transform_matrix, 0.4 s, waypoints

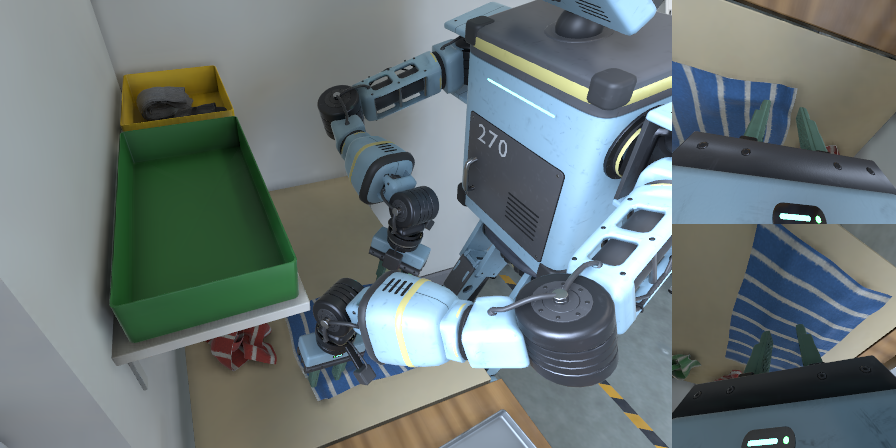R 339 20 882, 14 0 -99, -61 79 -9, 34. L 534 146 834, 13 -4 -99, 99 1 13, 37. Base. Camera 669 521 1553, -29 -71 -65, -93 36 1
right matrix: -0.779 -0.611 0.141 0.339 -0.617 0.787 -0.001 0.020 -0.110 -0.087 -0.990 0.882; gripper: 0.034
left matrix: -0.009 0.992 0.128 0.534 0.999 0.013 -0.036 0.146 -0.038 0.128 -0.991 0.834; gripper: 0.037
base: 0.000 0.000 0.000

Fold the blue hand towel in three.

right matrix: -0.440 -0.891 0.110 0.414 -0.896 0.444 0.013 -0.023 -0.060 -0.093 -0.994 0.869
left matrix: -0.008 0.998 0.067 0.535 1.000 0.009 -0.013 0.147 -0.013 0.067 -0.998 0.823
